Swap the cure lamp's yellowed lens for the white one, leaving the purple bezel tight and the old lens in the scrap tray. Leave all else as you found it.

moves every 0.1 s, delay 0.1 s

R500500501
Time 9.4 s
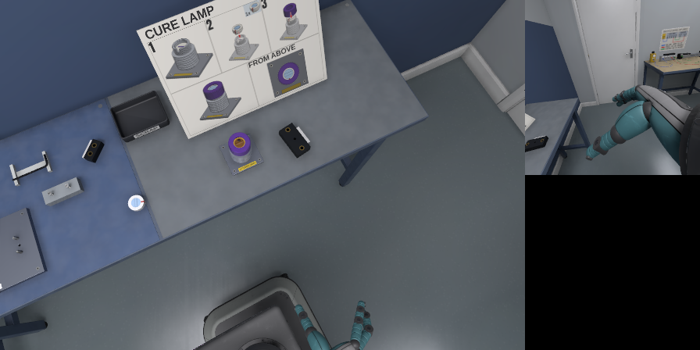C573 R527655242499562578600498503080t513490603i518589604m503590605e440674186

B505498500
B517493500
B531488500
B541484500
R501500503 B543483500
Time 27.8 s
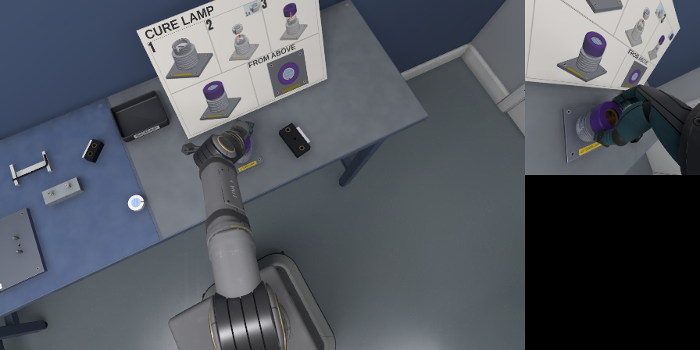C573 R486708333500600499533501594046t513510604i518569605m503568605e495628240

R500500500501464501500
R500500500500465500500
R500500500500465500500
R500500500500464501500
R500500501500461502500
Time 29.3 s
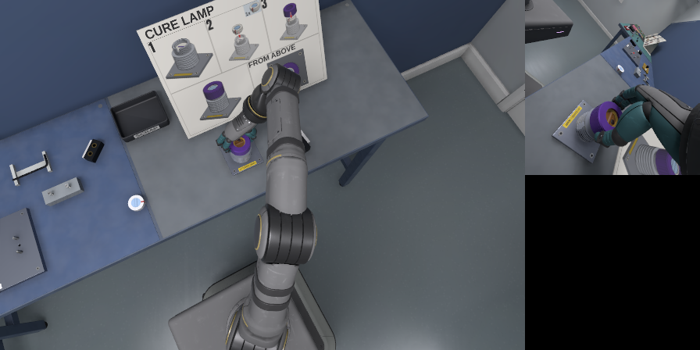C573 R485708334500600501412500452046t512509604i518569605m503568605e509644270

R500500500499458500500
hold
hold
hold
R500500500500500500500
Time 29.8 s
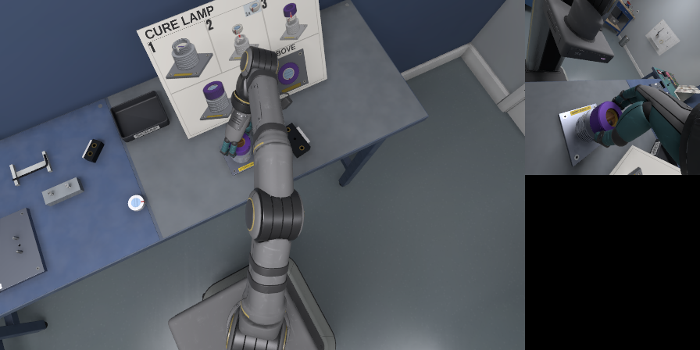C573 R485708334500600500443500418046t513509604i518569605m503568605e505654280

Rt500515498i499489499m501495499
R500500500500501500500t500505500i500496500m500498500
R500500500500502500500t500499500i500501500m500501500
R501500500500504500500t500499500i500501500m500501500
R501500500500508500500t500499500i500502500m500502500
R500500500500525500500t500498500i500502500m500503500
R500500500500545500500t501495500i500506500m500506500
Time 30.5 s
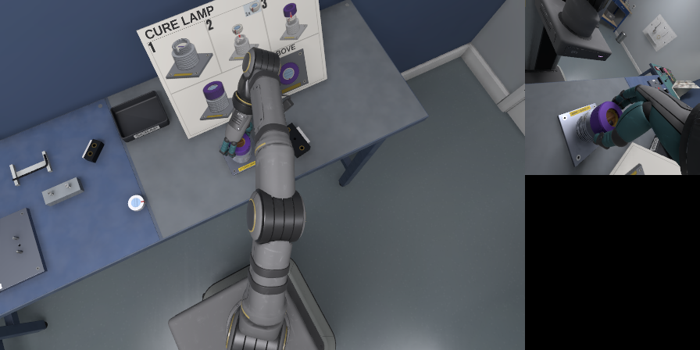C573 R485708334500600500433500425051t512506604i518571605m503570606e506652278

R500499500500559500500i500505500
R501498500500563501500t500497500i500503500
R500499500500564501500
R500499500500565501500t500501500i499499500
R500499500500565500500t500501500
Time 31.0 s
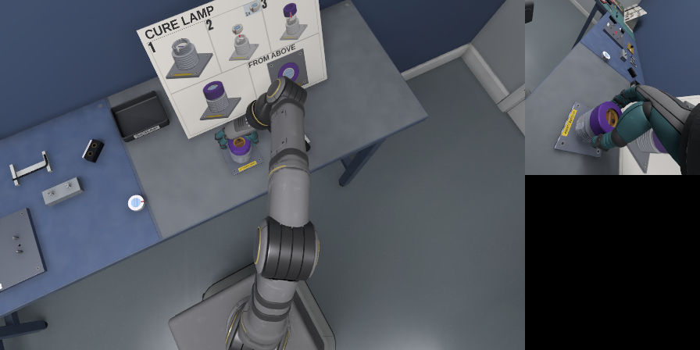C573 R485708334500600500401500511060t513503604i518576605m503575606e508637260

R501499500500565500500
R501500500500564500500
R501500500500562500500
R500500500500554500500
R500499500501545500500
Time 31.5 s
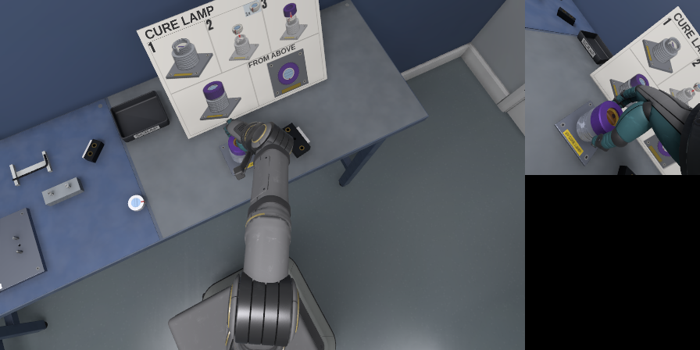C573 R486708333500600499453501588059t513503604i517575605m503575606e499628241

R499499500501538500500
R499499501500535500500
R499499501500535500500
R499499502500536500500
R500499501500537499500
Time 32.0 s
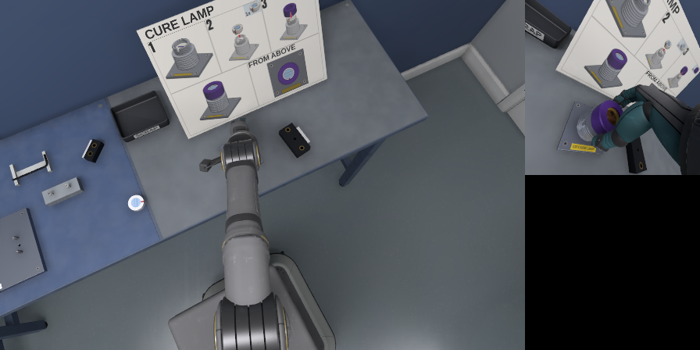C573 R485708333499600499502501600059t513503604i517575605m503575606e497628237

R500499502500544499500
R501499502501554499500
R501499502501561499500
R501499502501564499500
R500500501500565499500
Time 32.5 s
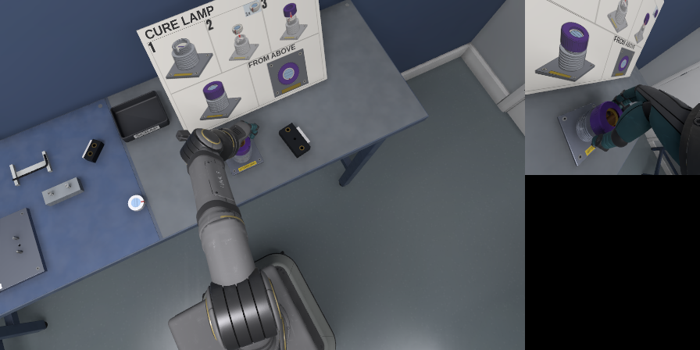C573 R485708334499600500572501570059t513503604i517575605m503575606e494629244

R500500500500565499500
R500501499499565500500
R500501499499565500500e490532548
R500501500499565500500
R500501500499563500500
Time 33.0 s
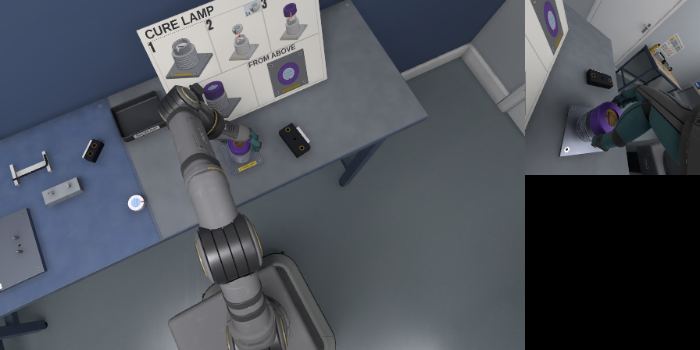C573 R485707334499600501597501476059t513503604i517575605m503575606e488639264

R500501500499545500500
R500500500499524500500
hold
hold
hold
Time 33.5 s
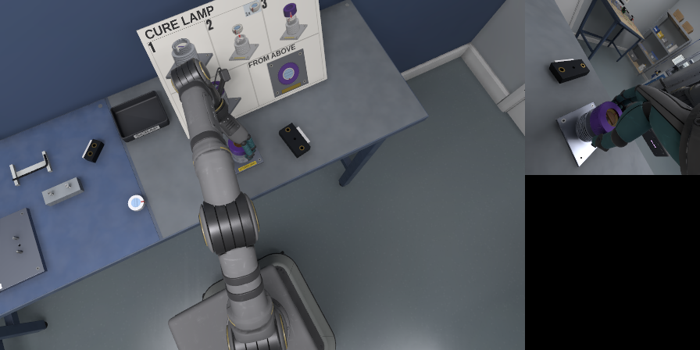C573 R485708334500600500573500432059t513503604i517575605m503575606e486649275

Rt500505500i500495500m501496500
Rt500506500i500494500m501495500
hold
Rt500505500i500499500m500495500
R500500500t500500501m500495500
Rm500495500
Rt500506500i500496500m500499499
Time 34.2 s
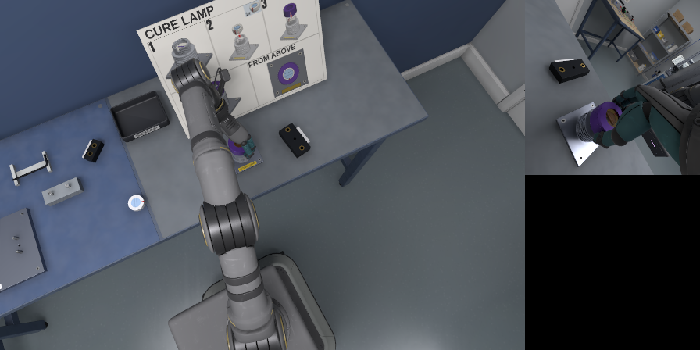C573 R485708334500600500573500432050t513507605i517571605m504569606e487649275

Rt501515498i500491500m500497499
Rt501522496i500487499m500495498
Rm500493499
R500500500500492500500t501520497i500486499m500492499
R501499500500471500500
R501499500500451501500
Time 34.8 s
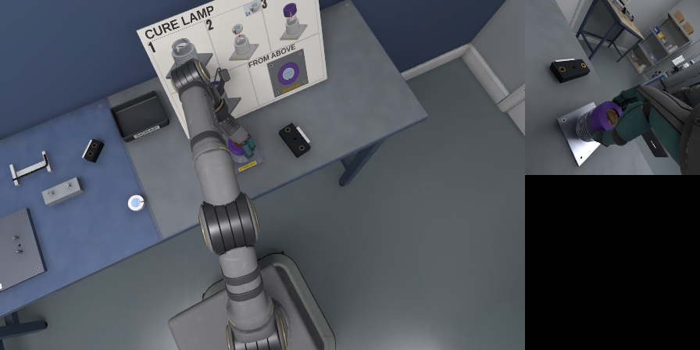C573 R485708334500600500575500433046t513510605i518570605m504569605e486649275

R500499500500439500500
R500499500501436500500
R500499500501435500500
R500499500500435500500
R500500500500435500500
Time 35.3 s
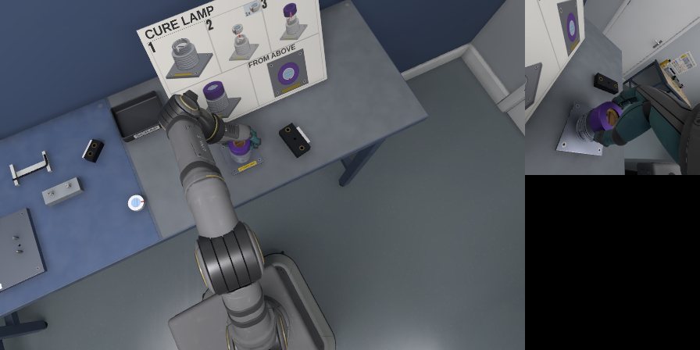C573 R485708334499600500597500525046t513510605i518569606m503569605e490633254

R500500500500436500500
R500500500500438501500
R500500500500442501500
R500500500500450501500
R500500500501458501500
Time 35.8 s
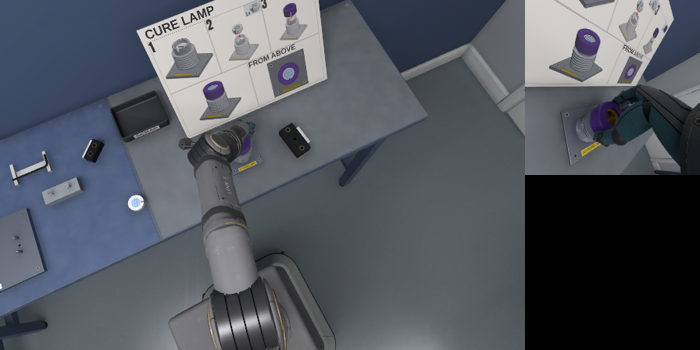C573 R485708333500600499534501594046t514510605i518569606m503569605e496628238

R500500500500463501500
R501500500500464500500
R501500501500464500500
R500500501500464501500t499519497i499486498
R500500501500462502500
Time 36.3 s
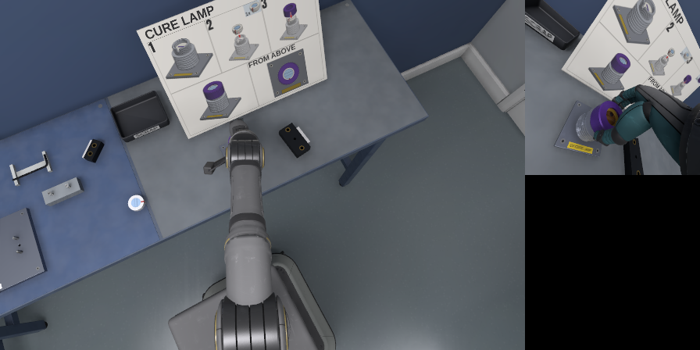C573 R486707333501600500482500598046t514511605i519570606m503569606e497628237

R500500501499453502500
R500500501500444502500
R500500501500437502500e523515542
R500500501500435502500
R500500501499435501500
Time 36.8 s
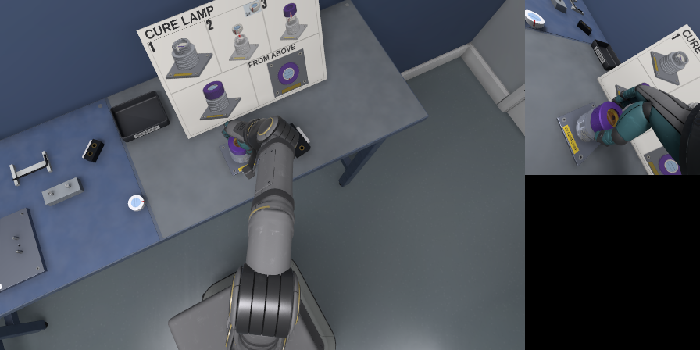C573 R486707333501600501413500550046t513510605i518569605m503569606e505632253

R499500501499435501500
R499500501499435501500
R499500501499435501500
R500500501499435500500
R500500501499439500500
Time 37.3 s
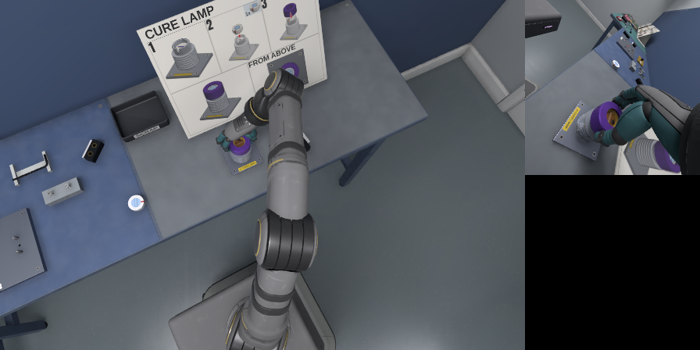C573 R486707333500600501407500462046t513510605i518569605m503569605e509644270

R499500500499457500500
hold
hold
hold
hold
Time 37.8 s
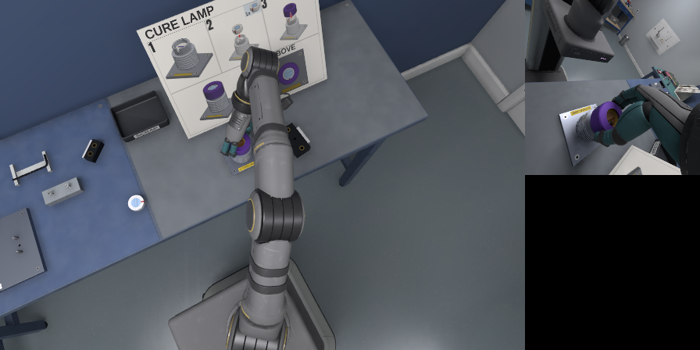C573 R486707334499600500443500418046t513510605i518569605m503569605e505654279

Rt500510499i499493500m501496500
R500500500500502500500t500501500i500500501m500500501
R500500500500504500500t500499500i500501500m500501500
R500500500500508500500t500499500i500502500m500502500
R500500500500525500500t500498500i500502499m500502499
R500500500500545500500t500498500i500503500m500503500
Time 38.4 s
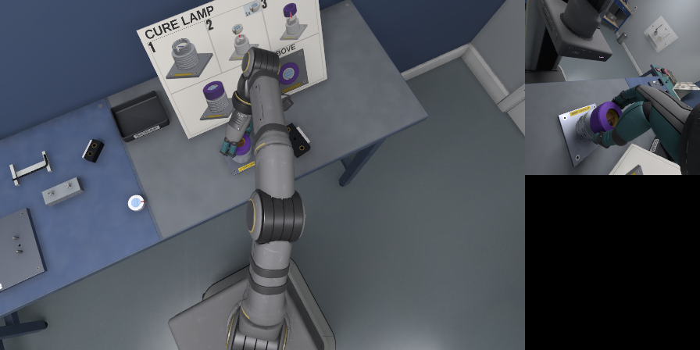C573 R485707334500600500437500422051t512507605i518571606m504570606e506652278

R500499500500559500500t500496500i500504500m500505500
R501499500499564501500m500504500
R500499500499564501500t500498500
R501499500500565501500
R501499500500565500500
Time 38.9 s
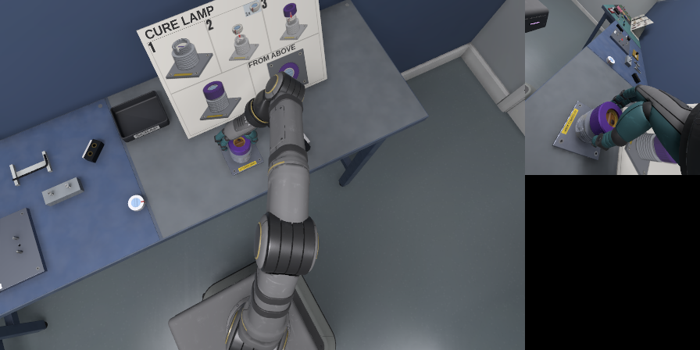C573 R485707334500600500400500491059t512504605i518575606m504575606e509639264

R501499500500565500500
R501500500500564500500
R501500500500562500500
R500500500500554500500
R500499500500545500500
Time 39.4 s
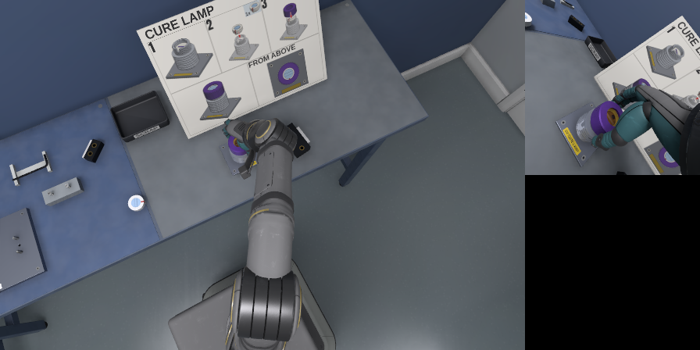C573 R486708333500600499439500579059t512503605i518575606m504575606e501629244

R499499501501539499500
R499499501501537499500
R499499501500536500500
R499499501500536500500
R500499502500537500500
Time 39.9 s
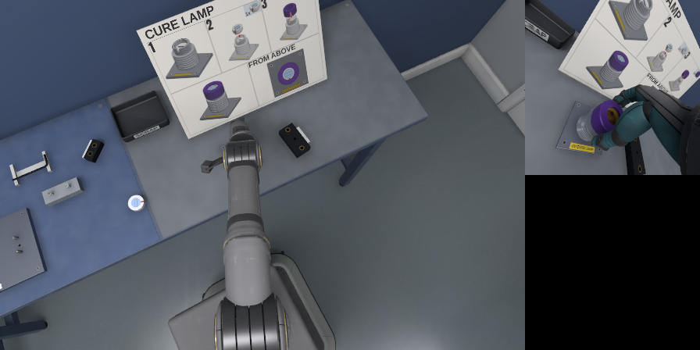C573 R485708333499600499504501600059t512503605i518575606m504575606e496628237

R500499502501545500500
R501499502501555499500
R501499502501562499500
R501499502500564499500
R500500501500565499500
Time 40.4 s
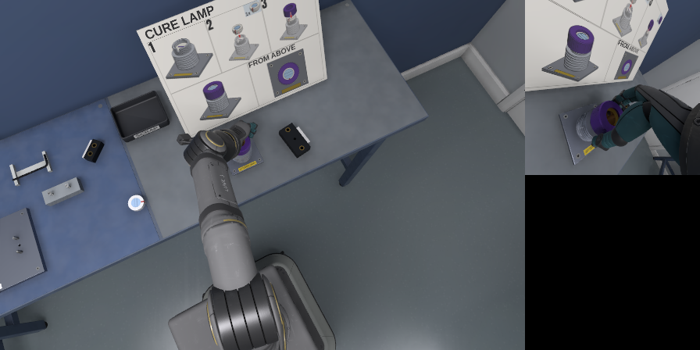C573 R485707334499600500573501568059t512503605i518575606m504575606e493630248

R500500500499565499500
R500501500499565499500
R500501499499565500500e490532547
R499501499499564500500
R500501500499561500500
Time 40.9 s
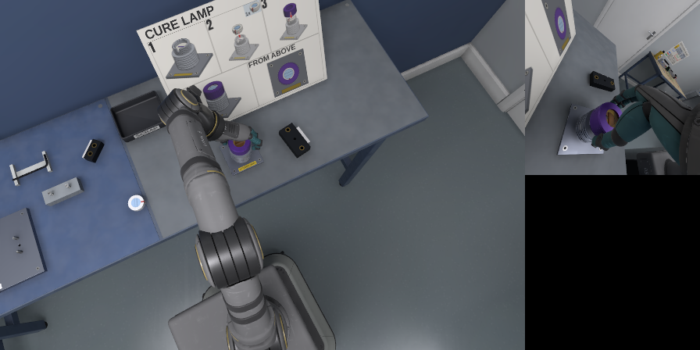C573 R485707334499600501597501474059t512503605i518575606m504575606e487643269

R500501500499543500500
R500500500499522500500
hold
hold
R500500500500500500500
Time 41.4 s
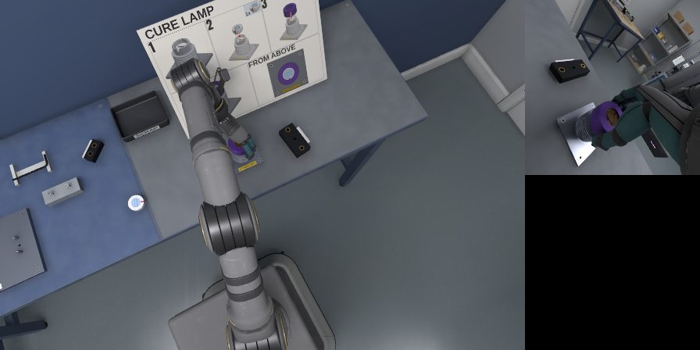C573 R485707334500600500573500432059t512503605i518575606m504575606e486649275

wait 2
Rt500501500i499499500m500498500
Rt500504500i499496500m500495500
hold
Rt500504500i500496500m500495500
Rt500504500i500496500m500495500
Rt500504500i500496500m500495500
Rt500499500i500501500m500499500
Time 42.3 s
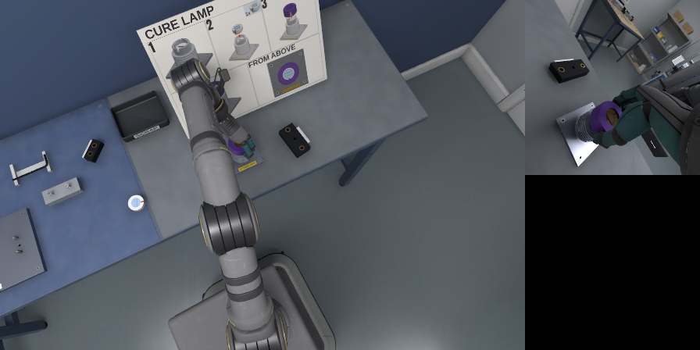C573 R485707333500600500573500432048t513509605i517570606m503570605e486649275

Rt500506500i500497500m500498499
Rt501514499i500492500m500495499
Rt501520497i500488498m500493498
R501500500500498500500
R501500501500480500500t501519497i500486498m500491498
R501499501500458500500
R501499500500442500500i500487499
R500499500501436500500
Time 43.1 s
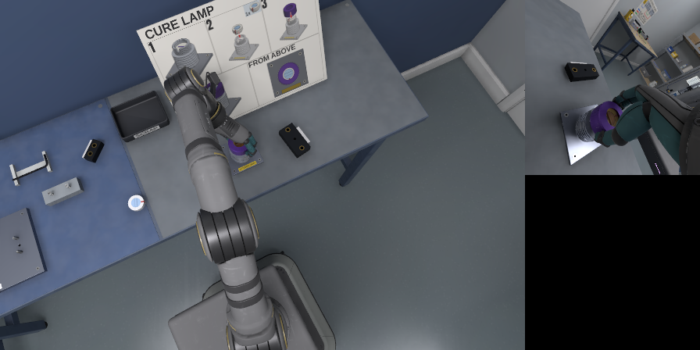C573 R485707334499600500594501467046t512510605i518569605m503568605e487642268

R500499500501435500500
R500499501500435500500
R500499501500436500500
R500499501500436500500
R500500500500437500500
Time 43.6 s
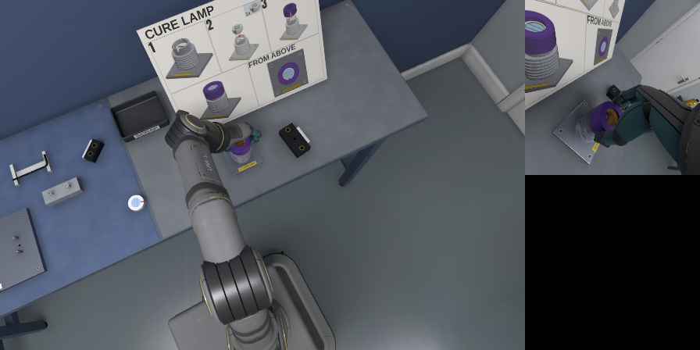C573 R486707334499600500584501554046t512510605i518569605m503568605e491632252

R499500500500438501500
R499500500501445501500
R499500500501454501500
R499500500501461500500
R500500500500464500500
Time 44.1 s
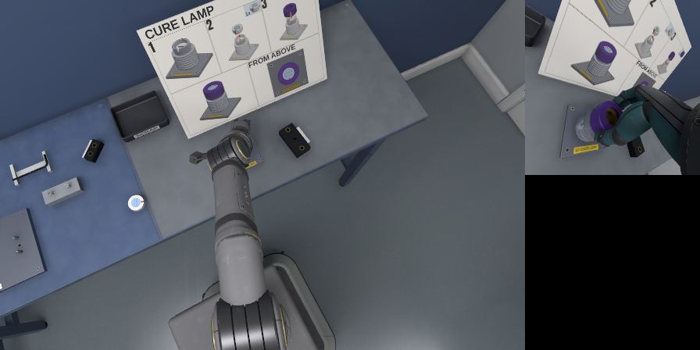C573 R486707333500600500513500599046t512510605i518570605m503569605e496628237

R500500500500464500500
R500500501500463501500
R499500501500462501500
R499500500500456501500
R498500500500446502500
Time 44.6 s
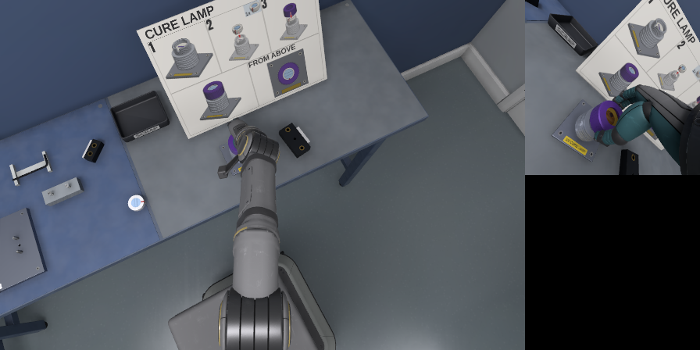C573 R486707334501600500451500587046t513511605i518570605m503569605e499628241

R499500500500439502500e521514540
R499499500499435502500
R499499500499435501500
R499500500499434501500
R499500500500435501500
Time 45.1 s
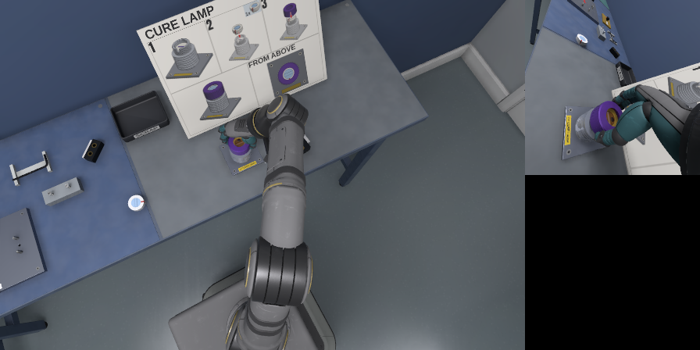C573 R486707334500600500400500507046t512510605i518569605m503568605e507637260

R500500500500435501500
R500500500500436500500
R500500500500437500500
R500498500499452500500
R500496500499474500500
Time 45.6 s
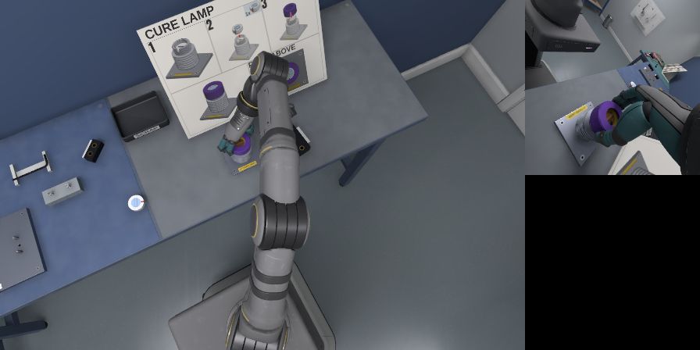C573 R485707334499600500437500422046t512510605i518569605m503568605e506653278

R500495499
hold
hold
R500499500500500500500
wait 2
R500491501i498487498m502492499
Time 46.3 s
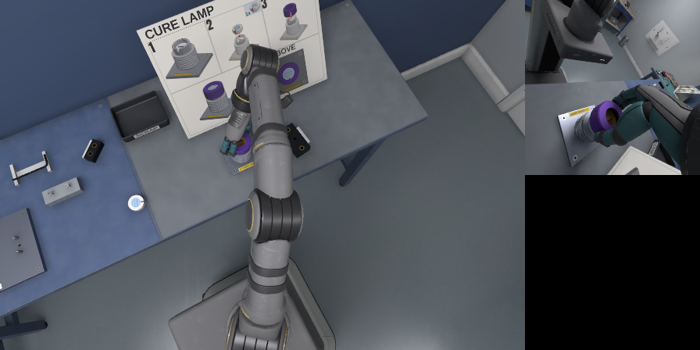C573 R486706333499600500443499418046t512510605i518569605m503568605e505654279

R500479501
R498474500500506500500
R495477498500514500500
R492485497500525500500
R488491496500533500500
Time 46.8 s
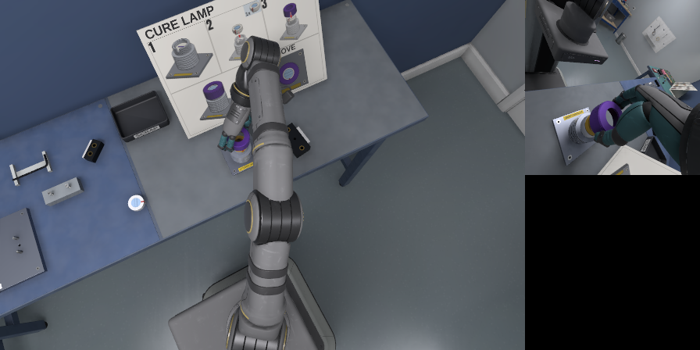C573 R485698333499600500438500422046t512510605i517569605m504568605e505652278

R487495495500538500500
R486497495500541500500
R486498495500542500500
R485498495500542501500
R486498495500542501500
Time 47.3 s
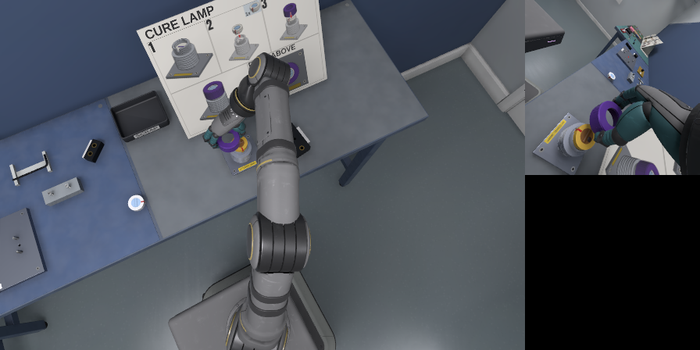C573 R478696331500600500403500475046t512510605i517569605m504568605e505637262

R486498495500541500500
R486498496500541500500
R485498496500541500500
R486499495500541501500
R486499495500541501500
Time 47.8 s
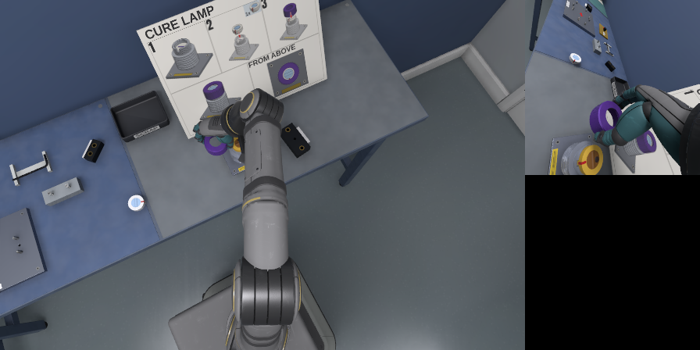C573 R472695329500600500405500532046t512510605i517569605m504568605e501630248

R486500495500541500500
R485500496500541500500
R485501496500542500500
R485501496500542500500
R485501496500542500500
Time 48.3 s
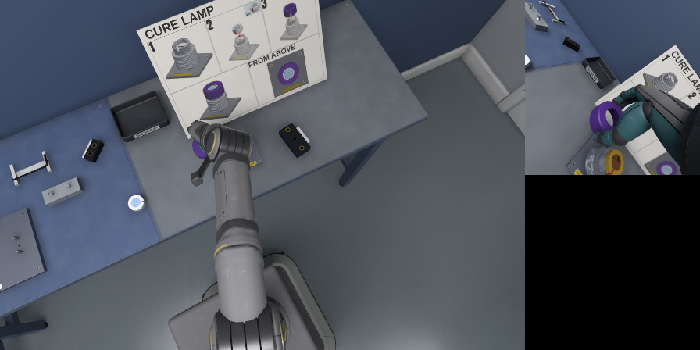C573 R466696327500600500444500583046t512510605i517569605m504568605e496627233

R485500496500541500500
R485504496500542500500
R486509496500542500500
R488526498501536500500
R492547500502526500500
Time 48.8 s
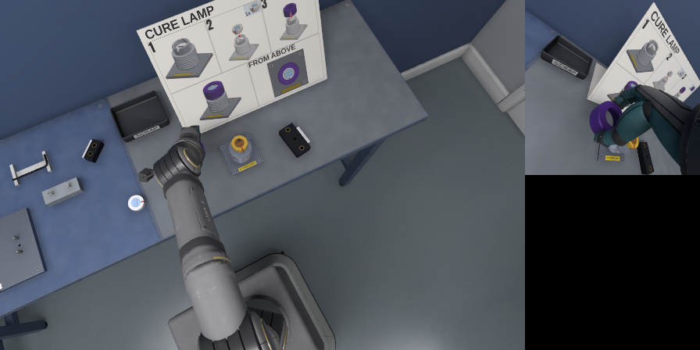C573 R459698324500600498505502600046t512510605i517569605m504568605e493627231

R495557501501515500500
R497554500
R499541500e504508529
R500529500
R501516500
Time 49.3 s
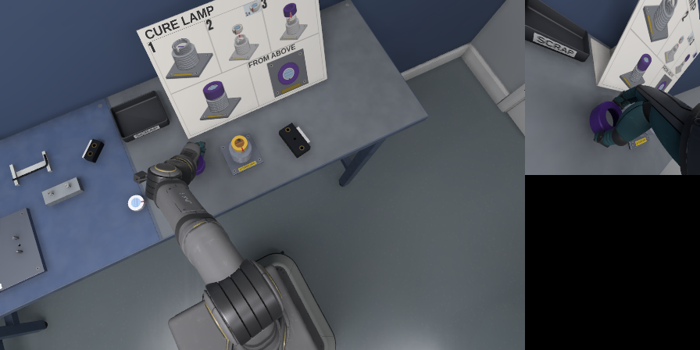C573 R457719324500600499529501596046t512510605i517569605m504568605e494630247

R500507500
hold
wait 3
Rt501513498i500492499m500495499
Rt500503500i500498500m500499500
R501499501t500499500i500501500m500501500
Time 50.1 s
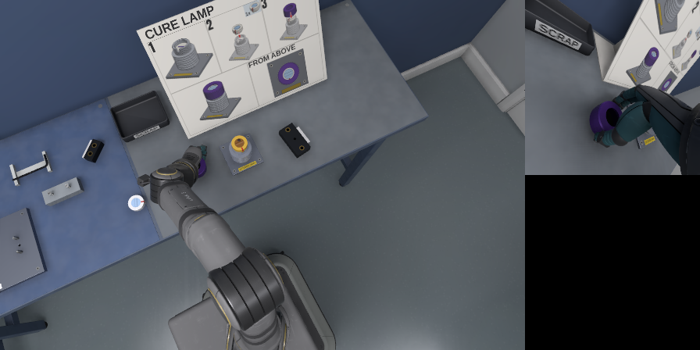C573 R457723324500600500529500596047t512509604i518569605m504568605e495631250

Rt500499500i500502500m500502500
Rt500499500i500502500m500502500
R500499500t500498500i500503500m500503500
Rt500493500i500506500m500507500
Ri500506500m500507500
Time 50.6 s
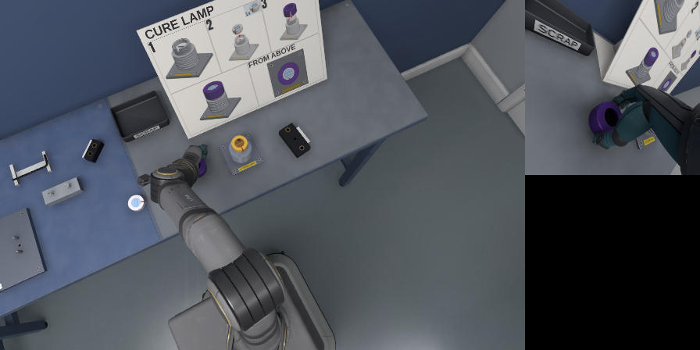C573 R457723324500600500529500596055t512505605i518573605m504572606e495631250

hold
Rt500498500
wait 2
R500488500t500504500i500495500m500496500
R500473501t500505500m500495500
R501456501
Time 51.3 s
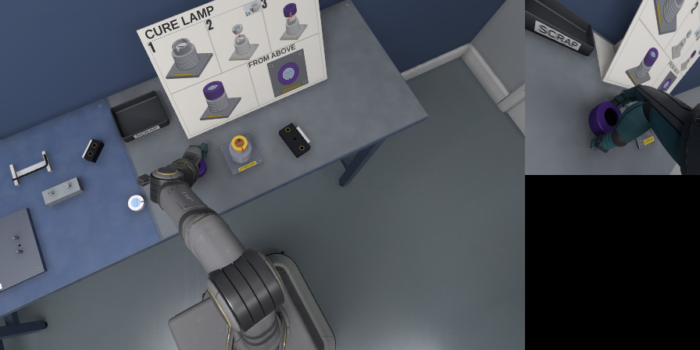C573 R457722324500600500529501596063t512501605i518577605m504577606e495631249

R502446501501502501500m500499500
R508448501502510503500t501509500i500494500m500497499
R516457501504520506500t500501500i501500500m500500499
R523471502506528508500i500501500
R526481502507533509500t500497500m500501500
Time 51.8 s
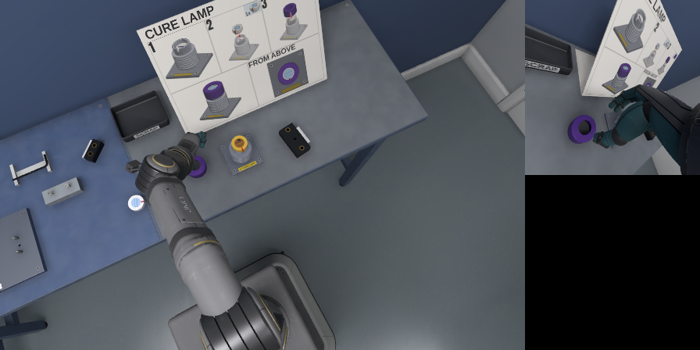C573 R459701324496600503540499592049t513509605i518570605m504572605e493628236

R527489503508535509500
R527492503509535508500
R526495503510535507500
R526496502510535506500
R526499502511535506500
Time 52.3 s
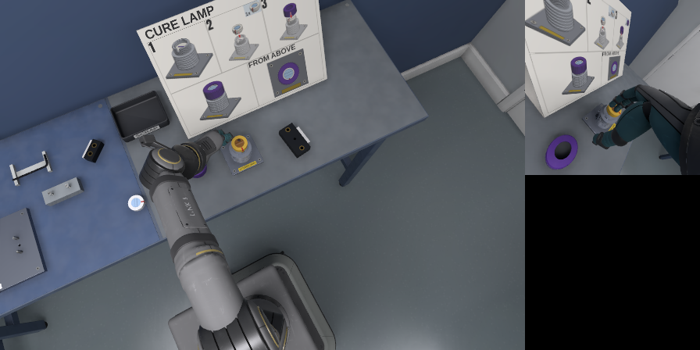C573 R472695326488597522584498554053t513506605i518572605m504573605e493627234

R525501502511535505500
R524502503511533504500
R521503503510530502500
R517502502508524502500
R512502502506517501500
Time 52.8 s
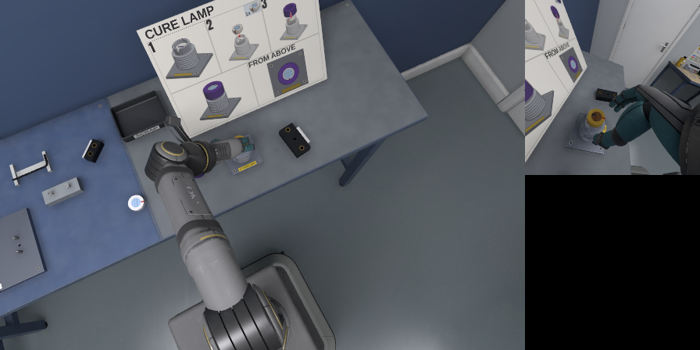C573 R482695327496591540600499510053t513506605i518573605m504573605e494628239

R507501501503509501500
R503501501501504500500
hold
hold
hold
